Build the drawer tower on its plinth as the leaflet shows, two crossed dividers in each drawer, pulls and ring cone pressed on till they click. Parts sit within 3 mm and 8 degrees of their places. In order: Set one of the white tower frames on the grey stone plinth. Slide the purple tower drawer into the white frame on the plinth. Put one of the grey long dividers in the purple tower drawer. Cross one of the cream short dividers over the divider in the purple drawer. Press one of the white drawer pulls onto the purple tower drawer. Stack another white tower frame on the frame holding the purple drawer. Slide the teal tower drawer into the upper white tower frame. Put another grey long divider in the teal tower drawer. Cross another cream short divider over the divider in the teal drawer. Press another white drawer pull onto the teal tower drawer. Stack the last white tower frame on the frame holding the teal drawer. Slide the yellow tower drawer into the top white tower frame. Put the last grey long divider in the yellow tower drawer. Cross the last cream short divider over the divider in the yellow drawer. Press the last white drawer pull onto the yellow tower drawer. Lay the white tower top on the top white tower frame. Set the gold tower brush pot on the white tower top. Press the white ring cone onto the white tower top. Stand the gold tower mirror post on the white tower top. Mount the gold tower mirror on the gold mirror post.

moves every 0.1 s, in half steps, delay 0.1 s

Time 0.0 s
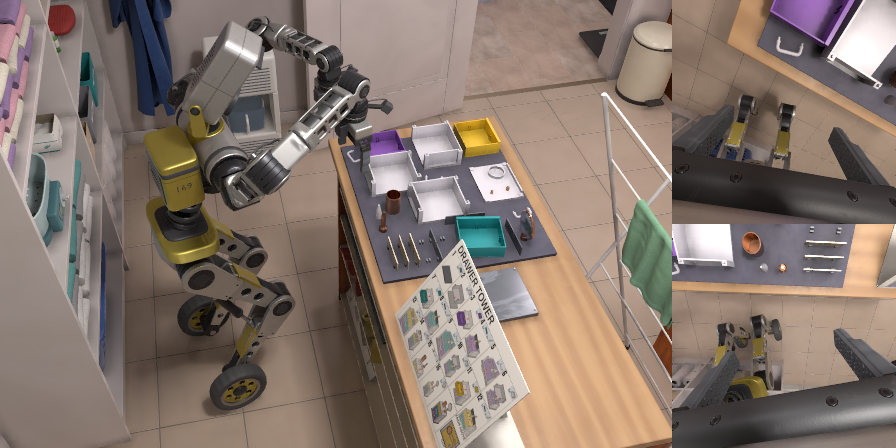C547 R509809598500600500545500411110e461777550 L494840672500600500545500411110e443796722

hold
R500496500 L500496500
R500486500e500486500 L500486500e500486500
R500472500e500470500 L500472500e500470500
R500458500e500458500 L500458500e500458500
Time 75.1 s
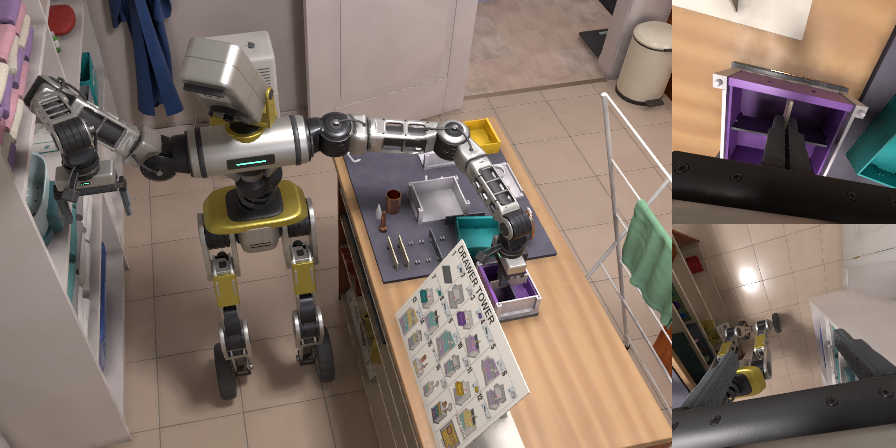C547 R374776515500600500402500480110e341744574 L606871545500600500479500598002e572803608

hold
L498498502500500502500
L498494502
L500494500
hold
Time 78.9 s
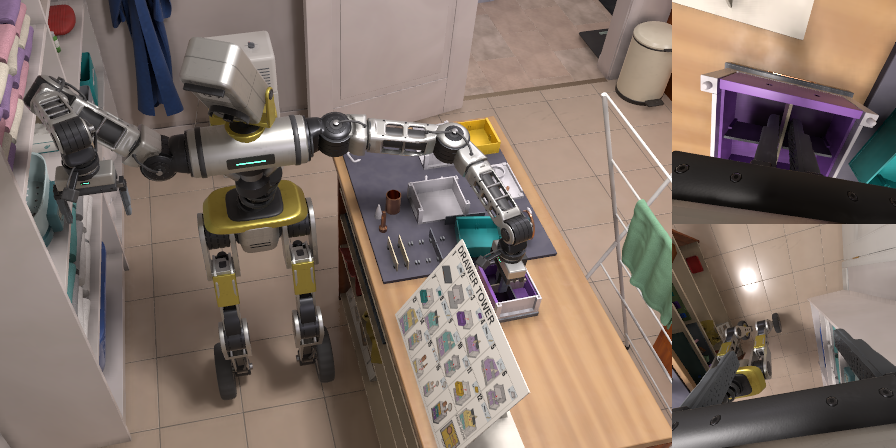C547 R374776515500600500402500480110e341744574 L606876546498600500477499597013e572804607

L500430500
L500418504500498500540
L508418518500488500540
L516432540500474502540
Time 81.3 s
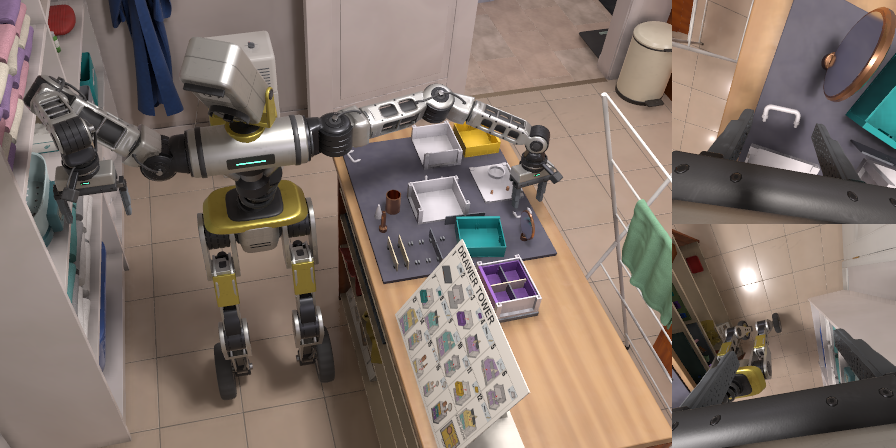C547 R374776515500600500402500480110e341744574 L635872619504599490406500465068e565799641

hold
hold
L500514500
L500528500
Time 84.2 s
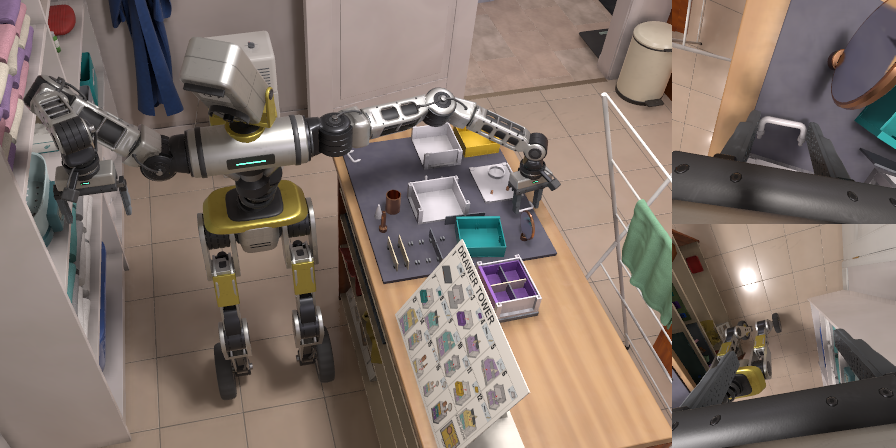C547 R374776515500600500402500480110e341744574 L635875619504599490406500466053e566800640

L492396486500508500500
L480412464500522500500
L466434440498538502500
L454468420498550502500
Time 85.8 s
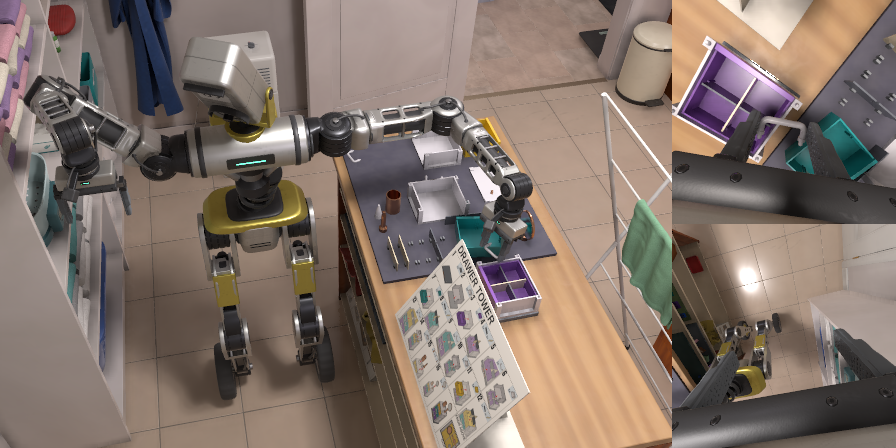C547 R374776515500600500402500480110e341744574 L598857557486599492447499585053e571798624

L458538432498542502500
L476554456498526502500
L490566480500512500500
L498560496
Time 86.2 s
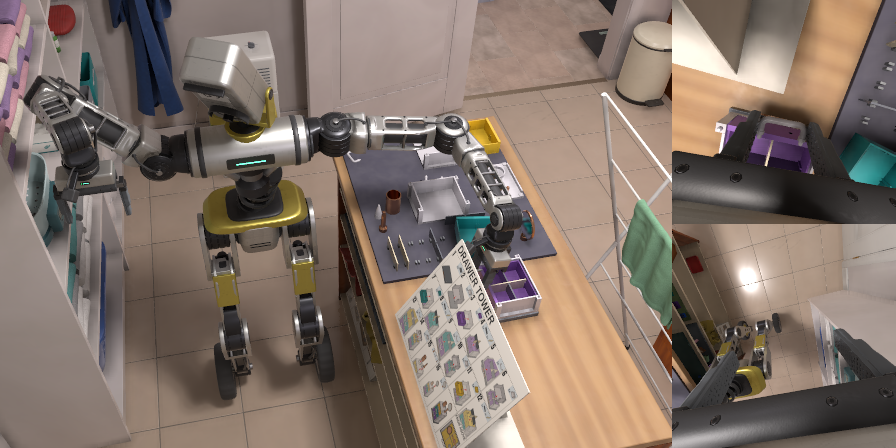C547 R374776515500600500402500480110e341744574 L589866542483598496476499597053e572802611

L500544500
L500522500498500500500
hold
hold
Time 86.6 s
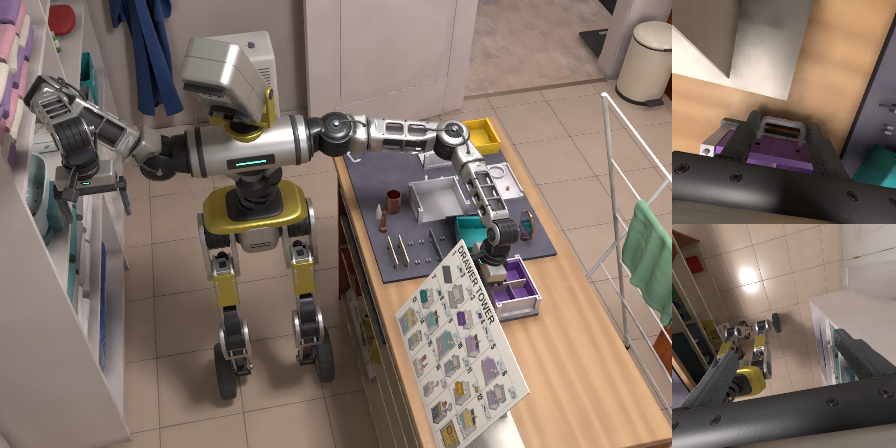C547 R374776515500600500402500480110e341744574 L589875542483598496477499597053e572804609

hold
L506500502
L510500504502500498500
L512500504
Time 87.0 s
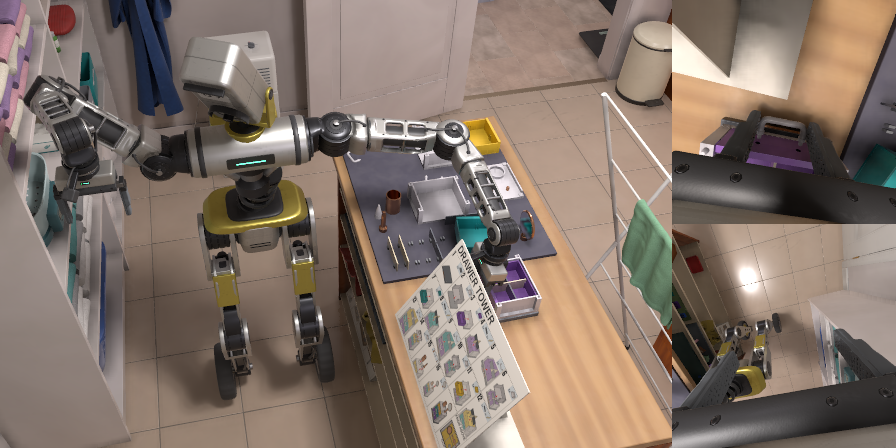C547 R374776515500600500402500480110e341744574 L589875542483598496477500597053e572804609

L512500502
L512500502
L510500502
hold
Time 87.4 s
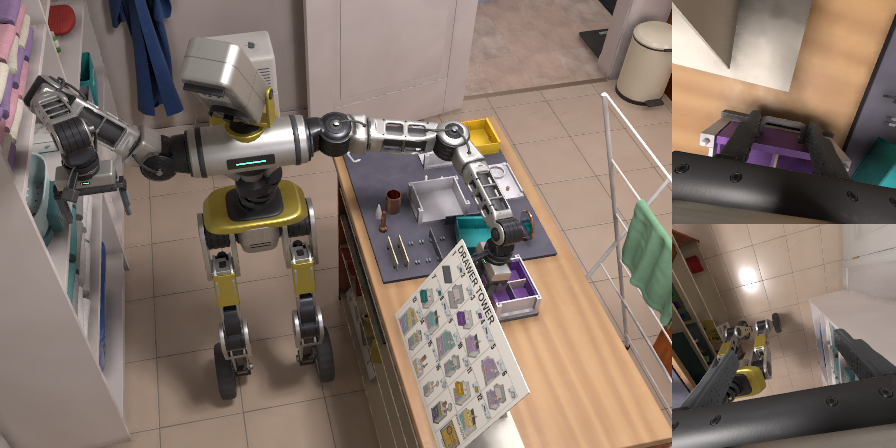C547 R374776515500600500402500480110e341744574 L592875543483599497477499597053e572804608

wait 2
L504502502
L508502502
L510502502
L512504502
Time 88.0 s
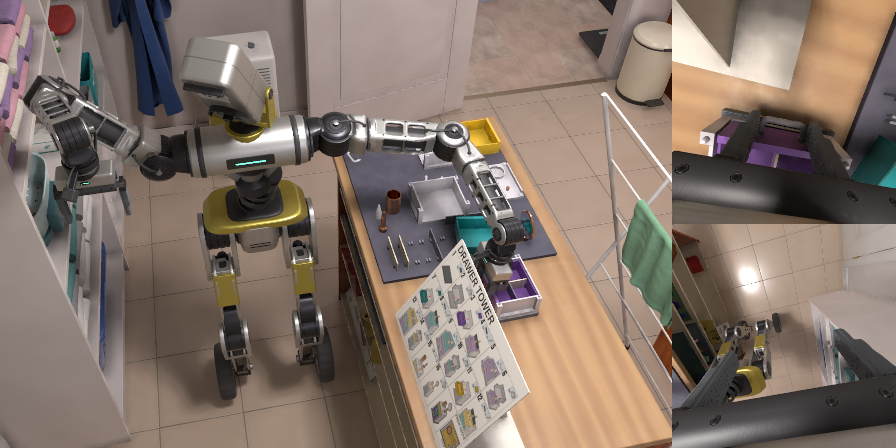C547 R374776515500600500402500480110e341744574 L592875543483598497478499597053e572804608

L512504504
hold
hold
L508504502
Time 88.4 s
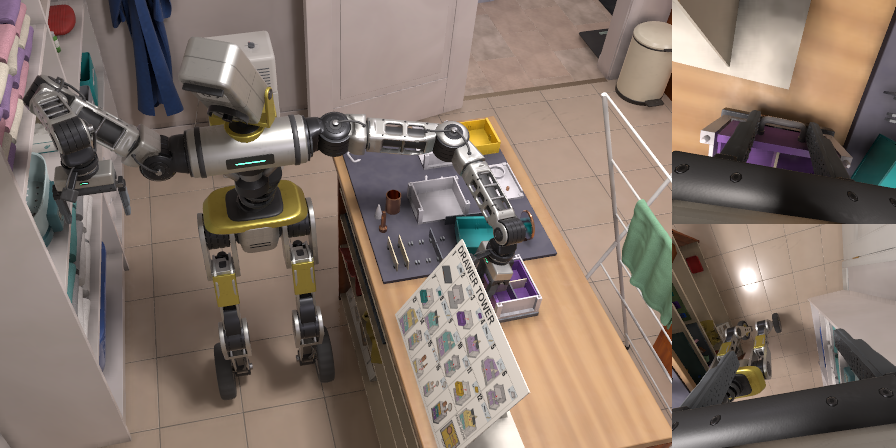C547 R374776515500600500402500480110e341744574 L592875543482598497478499598053e572804608

L504502502
L500502500
L496502500
hold
hold
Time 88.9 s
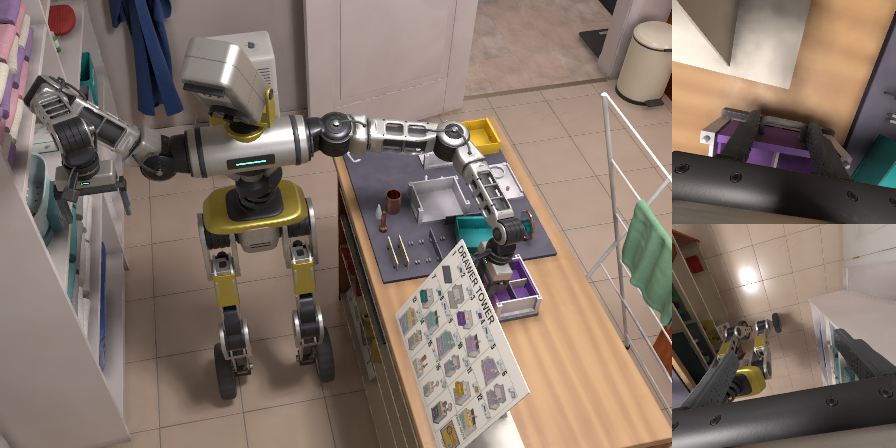C547 R374776515500600500402500480110e341744574 L592875543483599497478499597053e572804608

hold
L498500500500500500513
hold
hold
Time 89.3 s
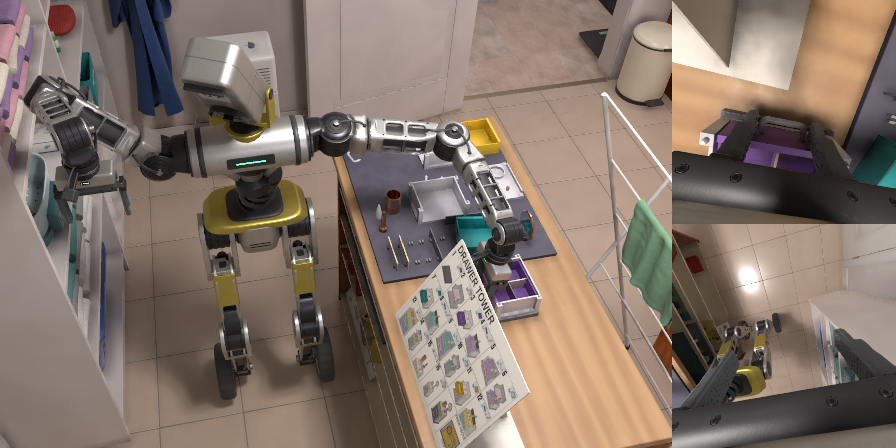C547 R374776515500600500402500480110e341744574 L592875543483599497478499598067e572804608

hold
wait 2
L500480500
L500460500
L500440502
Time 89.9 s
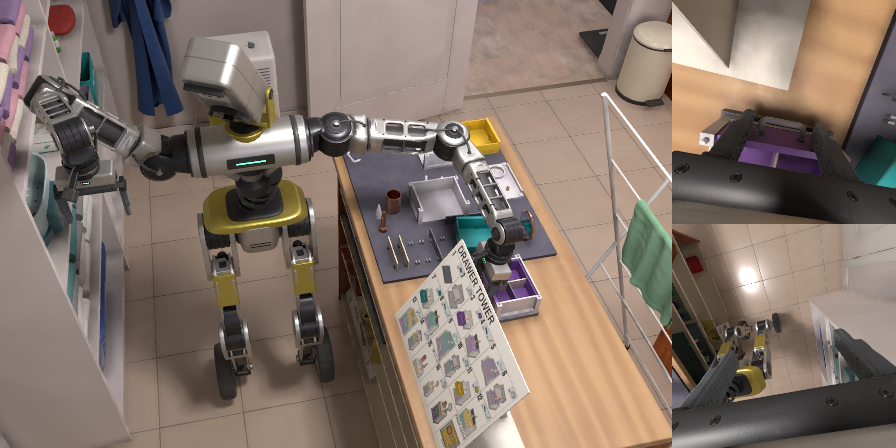C547 R374776515500600500402500480110e341744574 L592874543483599497478499598066e572804609

L500432506500498500460
L492442520502488496500
L484462540504476492500
L472480566506464486500
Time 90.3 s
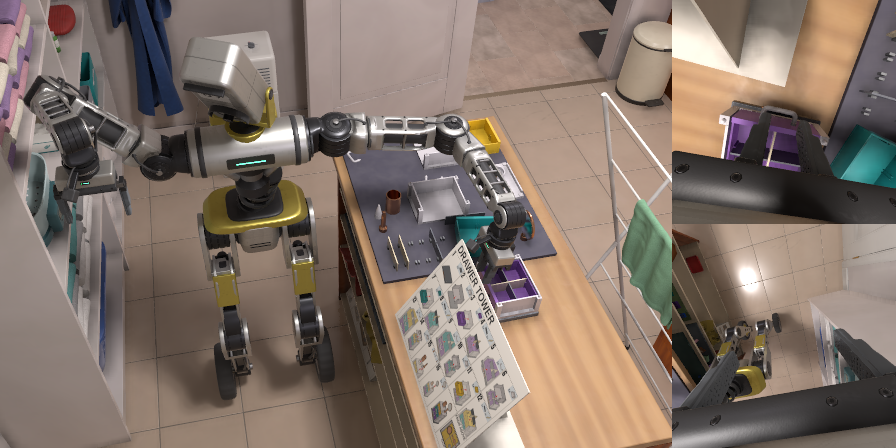C547 R374776515500600500402500480110e341744574 L591861545485599497474499597026e572801613

Re500500500 L466490586506454484500e482484596
L460496598510448482500
L458498598512446484500
L458498602514444486500
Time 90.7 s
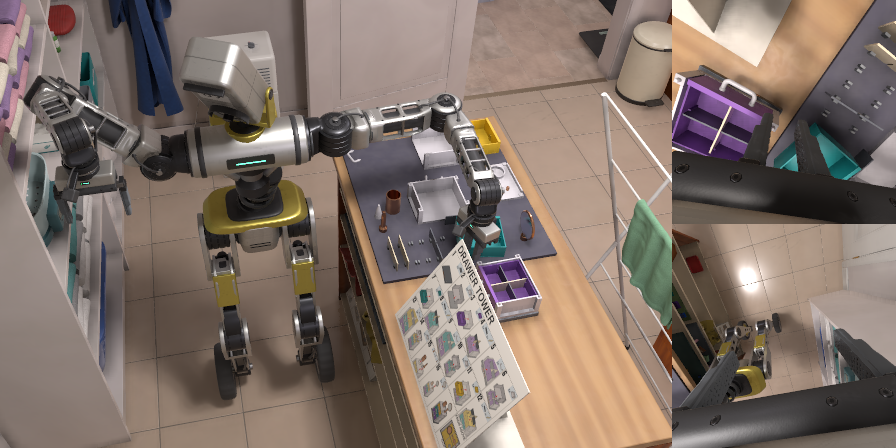C547 R374776515500600500402500480110e341744574 L585858562498600499445500584026e569797632

L458496602516444486500
L458494604518446488500e462484564
L458494602518446490500e460486560
L456496604520446492500e458484556
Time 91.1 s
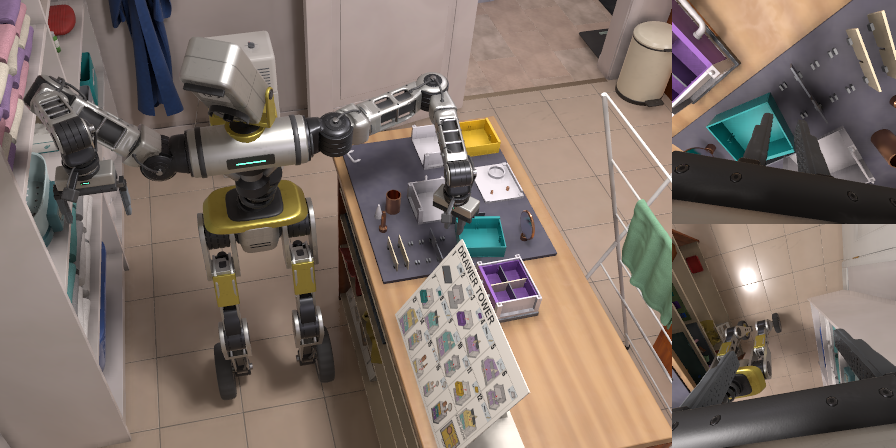C547 R374776515500600500402500480110e341744574 L576857583507599510417500555026e561793648

L454496604522446494500e456484554
L452496604522444496500
L452494602522444498500
L452494600522448500500
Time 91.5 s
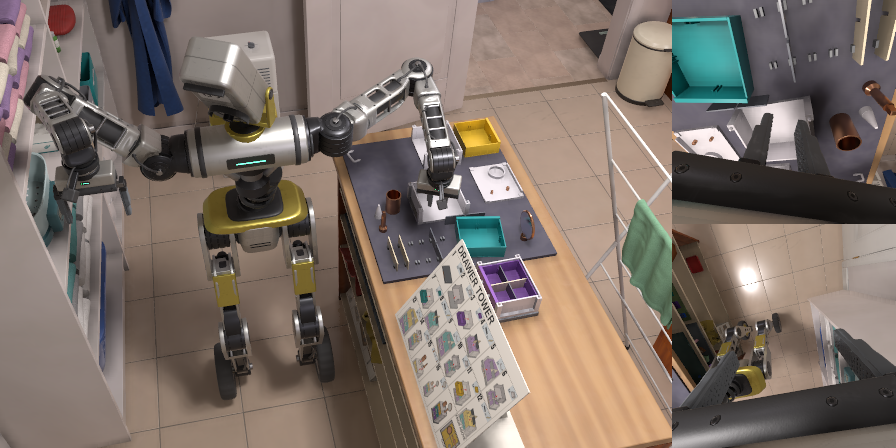C547 R374776515500600500402500480110e341744574 L566856605505596527402500518026e551790660

L456498590520452502500e450480538
L466514568516464502500e466492524
L478532542510478502500
L490538520504490500500
